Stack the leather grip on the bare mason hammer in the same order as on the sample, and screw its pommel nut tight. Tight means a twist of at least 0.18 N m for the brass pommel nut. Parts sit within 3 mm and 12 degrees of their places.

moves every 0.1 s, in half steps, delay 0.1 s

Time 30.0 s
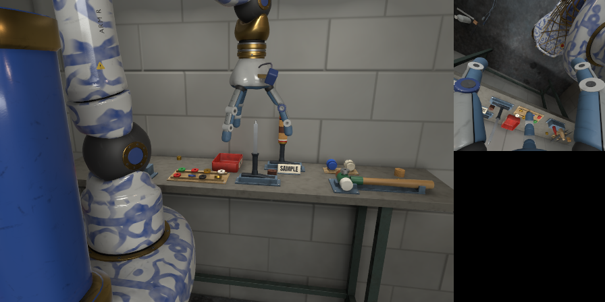C516 R513534413499600500401500517142t500418647i571541647m429541647e449451367

hold
B501498500
B505492500
B510485500
B516477500
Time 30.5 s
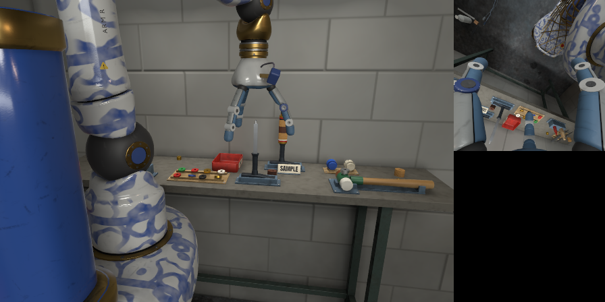C516 R516534414500600500401500517142t500418647i571541647m429541647e453451368

B520470500
B524464500
B528459500
B531454500
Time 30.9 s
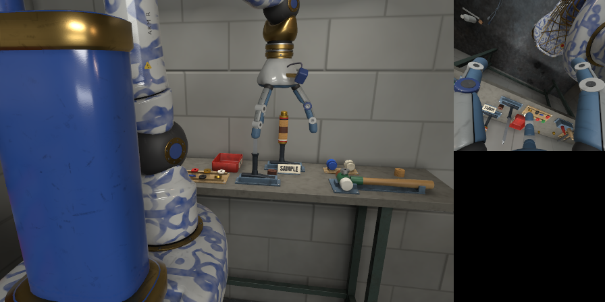C516 R533534422500600500401500517142t500418647i571541647m429541647e470451376

B534449499
B536447499
B537445500
B538444500
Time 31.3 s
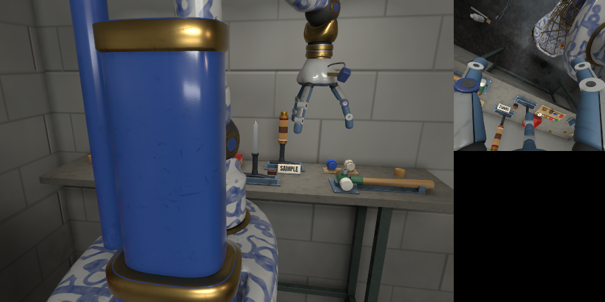C516 R559534434499600500401500517142t500418647i571541647m429541647e495451388

B538443500
B537445500
B535447500
B533451500
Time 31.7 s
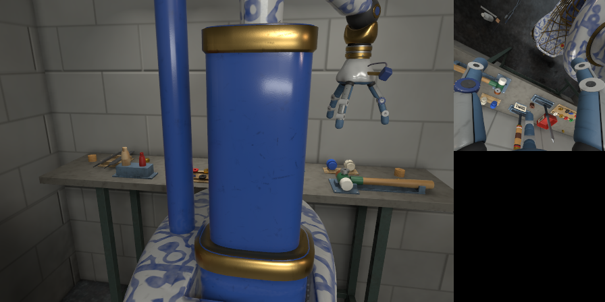C516 R586534446499600500401499517142t500418647i571541647m429541647e522451400

B530455500
B527460500
B523466499
B519472499
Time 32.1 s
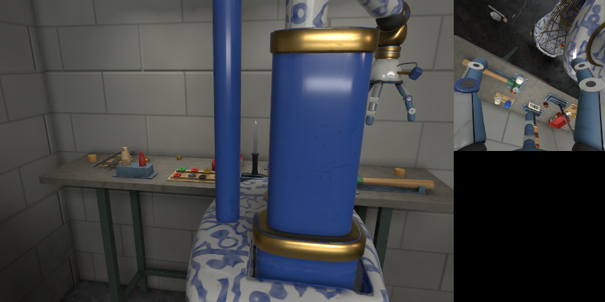C516 R607534455499600500401499517142t500418647i571541647m429541647e542451409

B514479500
B509487500
B504494500
hold
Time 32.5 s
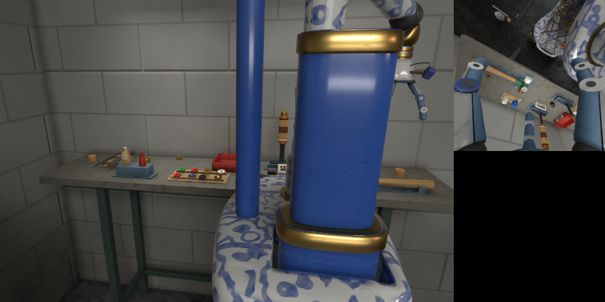C516 R614534458499600500401499517142t500418647i571541647m429541647e550451412

hold
hold
hold
R480500512500502500500t500504500i496498500m504498500
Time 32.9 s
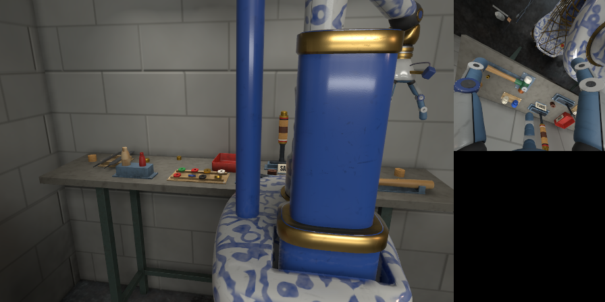C516 R613534458499600500401499517142t500418647i571541647m429541647e549451412

R456500527t500510500i492495500m508495500
R432498539500504500500t500512500i490494500m510494500
R416498551500508500500t500510500i491495500m509495500
R410500554500508502500t500507500i491495500m509495500
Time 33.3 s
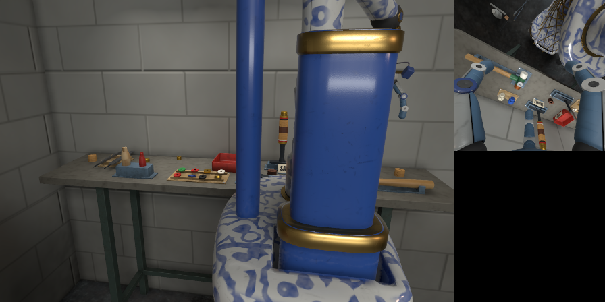C516 R599534466500600499402500521122t500431647i560535647m440535647e546452408

R408500554500508502500t500505500i491495500m509495500
R406500554502508502500t500505500i491495500m509495500
R406500554502508502500t500506500i491495500m509495500
R406500554500508502500t500507500i491495500m509495500
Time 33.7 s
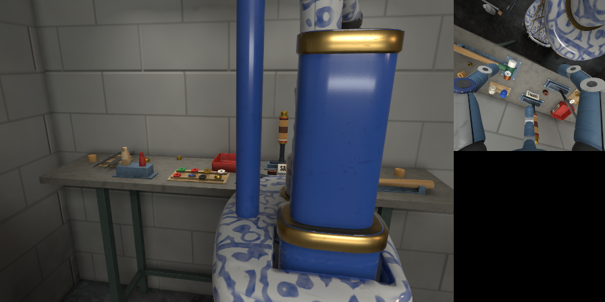C516 R579534477501600499404501527102t500438647i550529647m450529647e544453406

R409500556500508502500t500508500i491495500m509495500
R407498556503508504500t500508500i490494500m510494500
R407500556503508504500t500508500i490494500m510494500
R407500556500508502500t500508500i490494500m510494500
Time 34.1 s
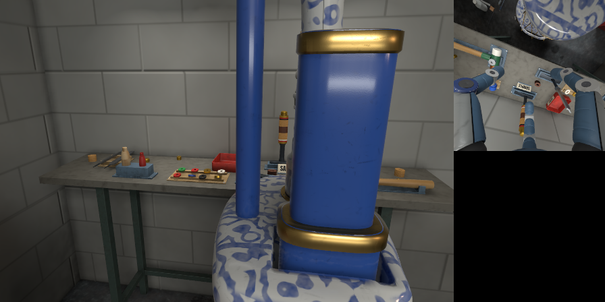C516 R559534489501600500406501533078t500448647i538522647m462522647e546452411

R407500556500508502500t500508500i489494500m511494500
R405500557503508504500t500511500i490494500m510494500
R406500554503508504500t500512499i495497499m505497499
R407500556500508502500t500513499i496498499m504498499
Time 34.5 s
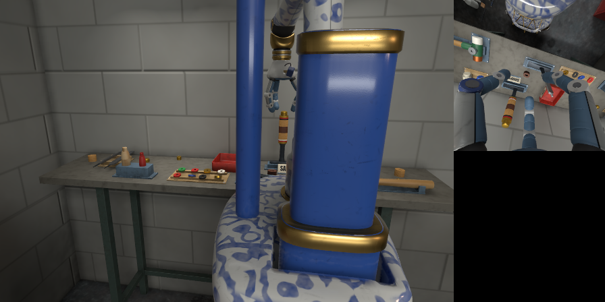C516 R538534501500600499408501539052t500460647i527516647m473516647e550451423

R407500556500508502500t500503499i494497498m506497498
R407500556502508502500t500511497i482490493m518490493
R407500556502508502500t500503500i500500501m500500501
R407500556500506502500
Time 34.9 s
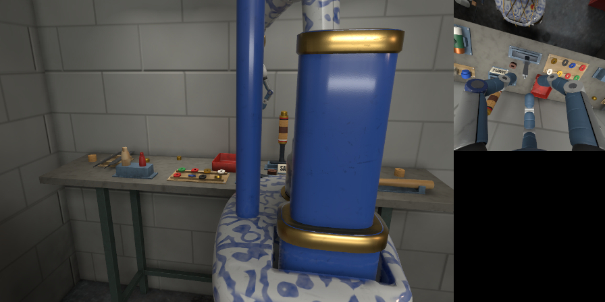C516 R517534512501600499410501544029t500471645i516510643m483510643e552453442

R407500556500508502500t500500502i509505503m491505503e493530593
R407502556502508502500e483538591
R407504556502508502500m498501500
R408510554502508502500
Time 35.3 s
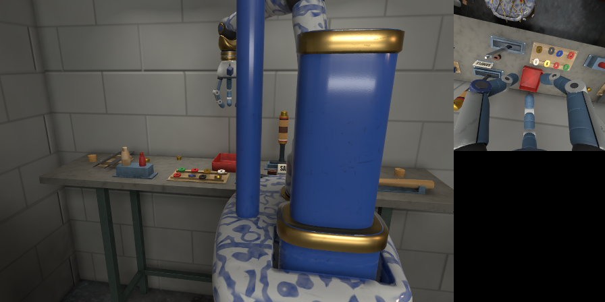C516 R497534524501600499413501549042t500471647i525515646m475515646e547462462

R410520554502508502500
R423544547502508502500
R438572538502508502500
R462590524502508502500
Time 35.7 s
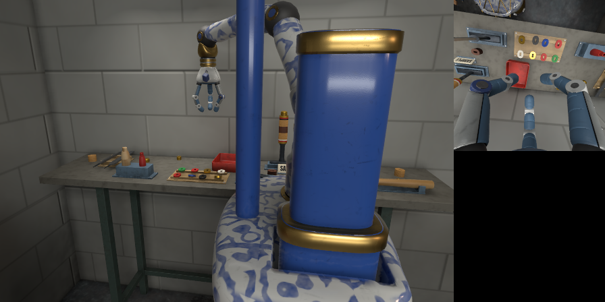C516 R480543534500600499416501555043t500471647i525515646m475515646e536473476

R482602514502508502500
R495606507502508502500
R501608504500508500500
R500606500500508500500
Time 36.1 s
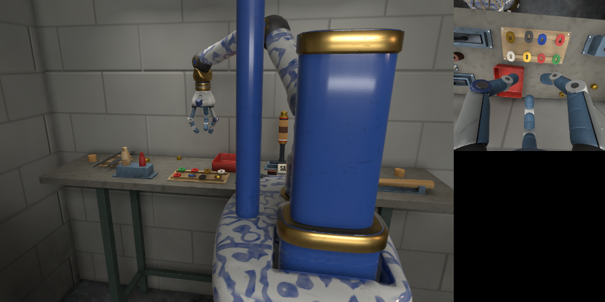C516 R477567536500600499420501560043t500471647i525515646m474515646e533480482

R500600500502508502500
R500580500502506502500
R502558500500506500500
R502538500
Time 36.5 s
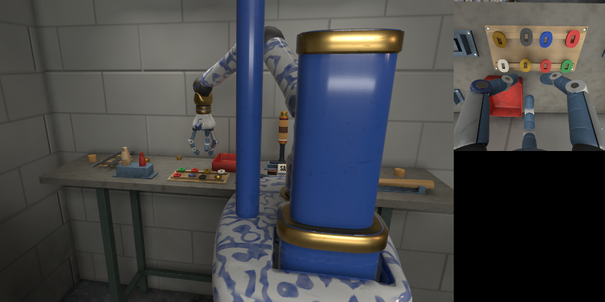C516 R477585536500600499423501564043t500471647i525515646m474515646e531486486

R500524500
R500514500
R500508500
R500504500
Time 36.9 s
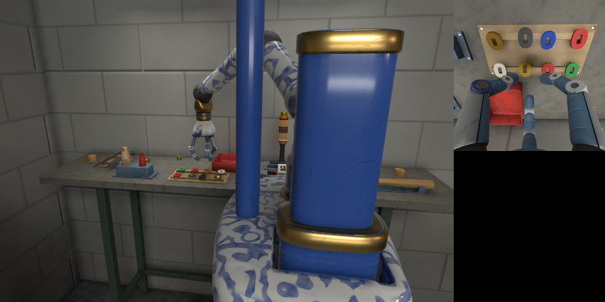C516 R477589536500600499424501564043t500471647i525515646m474515646e530488487

R500502500
hold
R502500500
hold
hold
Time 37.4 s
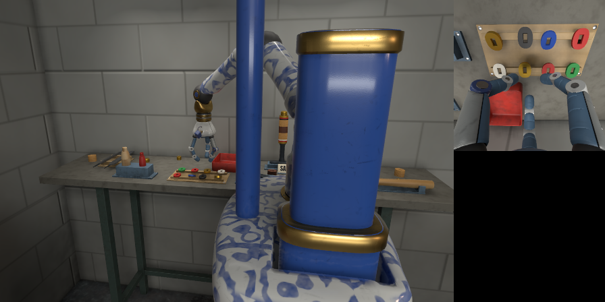C516 R477589536500600500423500564043t500471647i525515646m474515646e530488487

hold
R503516495
R506534489
R508544488500498500500
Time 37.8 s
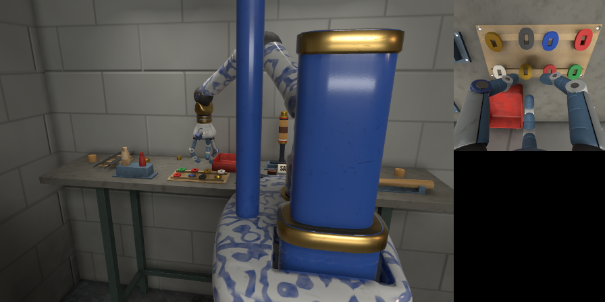C516 R478593535500600500423500564043t500471647i525515646m474515646e530489488

R508546488
R505536493
R502520498
R500510500
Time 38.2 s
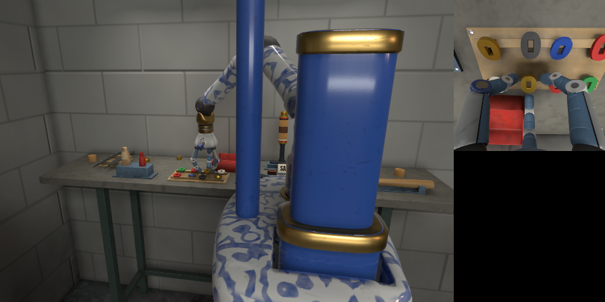C516 R479601533500600500423501564043t500471647i525515646m474515646e529491489

hold
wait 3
Rt500503500i498499500m502499500
Rt500505500i496498500m504498500
Rt500505500
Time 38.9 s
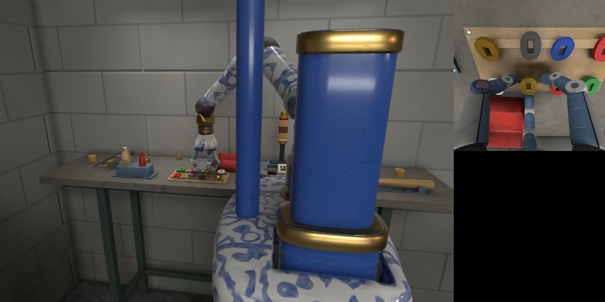C516 R479601533500600500423500564040t500472647i525514646m475514646e529492489

Rt500505500i496498500m504497500
Rt500505500i496498500m504497500
Rt500505500i496498500m504497500
Ri496497500m502499500
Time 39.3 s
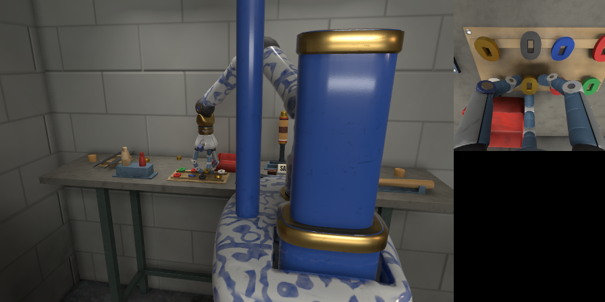C516 R479601533500600500423500564030t500478647i520512647m479512647e529492489

Rt500503498i497498498m503498498
Rt500505497i495496497m506496497
hold
Rm505497498
hold
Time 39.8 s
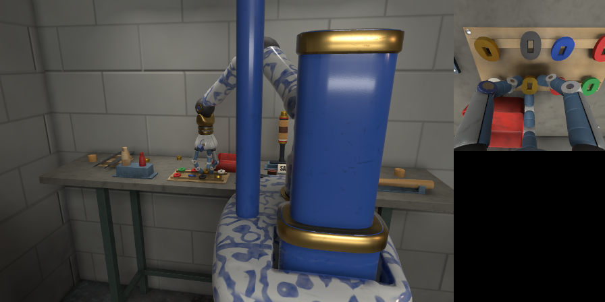C516 R479601533500600500423500564028t500479646i519512646m480511646e529492489

hold
R500480500e510490498
R500460500500502500500e515480491
R504448499500510500500
R504438497500518500500
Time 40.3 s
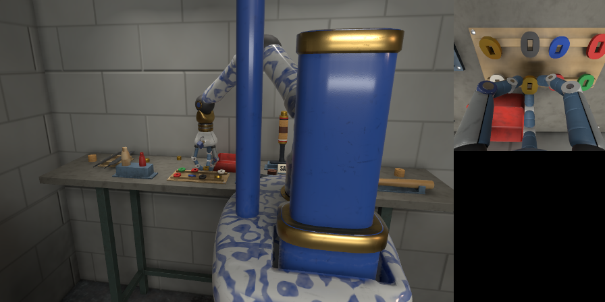C516 R479596533500600500424500565028t500479646i519512646m480511646e531488488

R507434497500528500500
R511438496500534500500
R515440493500536500500
R519440490500536500500
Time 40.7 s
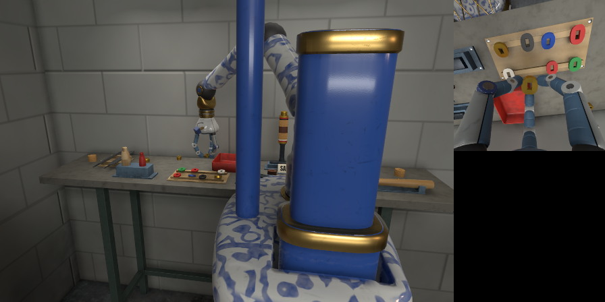C516 R481582532500600500440500580028t500479646i519512646m480512646e533480481

R524440489500536500500
R528444489500534500500
R532446486500536500500
R534448485498536500500
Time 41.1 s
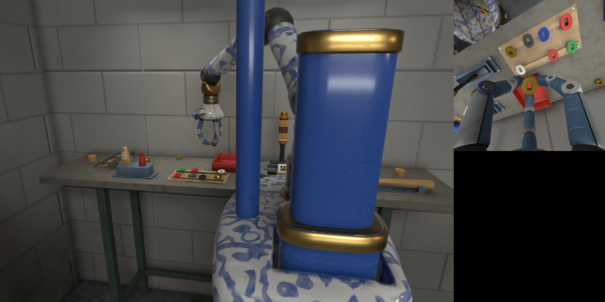C516 R487569530500600501464499593028t500479646i519512646m480512646e537471473

R538450485498536500500
R539454482500534500500
R539454482500534500500
R541454482500536498500
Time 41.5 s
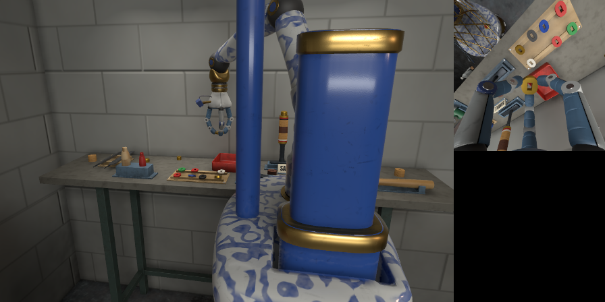C516 R495558526500600501491499600028t500479646i519512646m480512646e541464464

R541454482498536498500
R541452482498536500500
R543456482500536500500
R543456482500536500500
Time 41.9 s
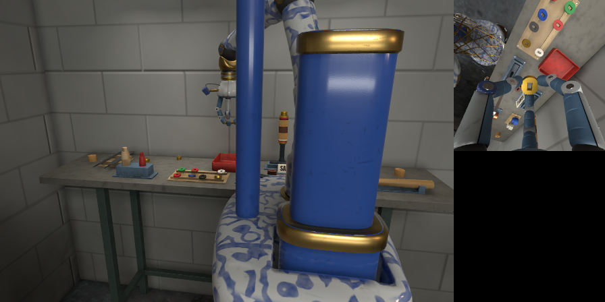C516 R504548522500600500519500598028t500479646i519512646m480512646e545458455

R543460480500534500500
R547462479500534500500
R551470478498534498500
R553478478498532498500
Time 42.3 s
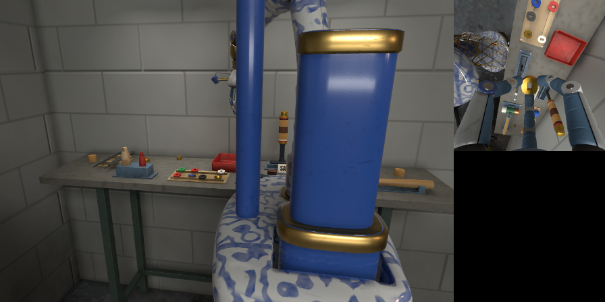C516 R514539518500600501544499590028t500479646i519512646m480512646e548455445

R547492479500524500500
R539504482500514500500
R524512489
R513512495
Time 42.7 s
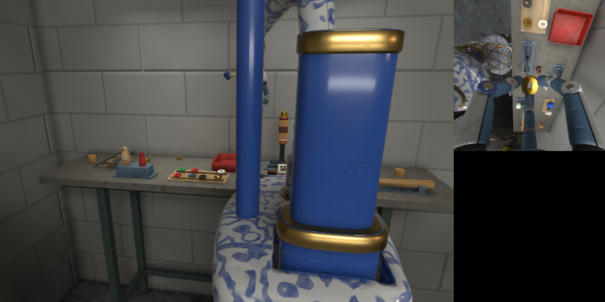C516 R524539514500600501558500582028t500479646i519512646m480512646e550453440

R506508497
R502506500
R500504500
R500502500
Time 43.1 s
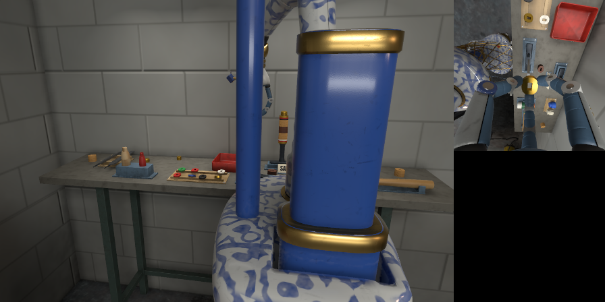C516 R525541513500600500558500582028t500479646i519512646m480512646e550453440

Rt500504499i495498498m505496498
hold
hold
R502508498500502498500
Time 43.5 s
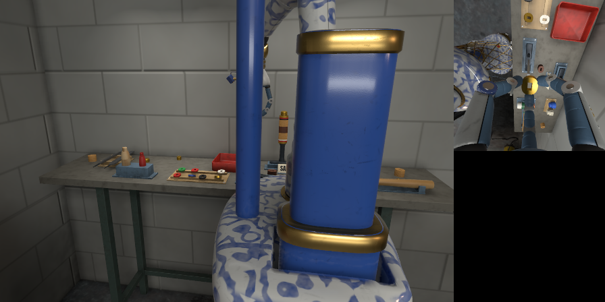C516 R525541513500600500558500582028t500479647i519512646m480511646e550453440

R501518496
R501520496
R502516498
R502514500
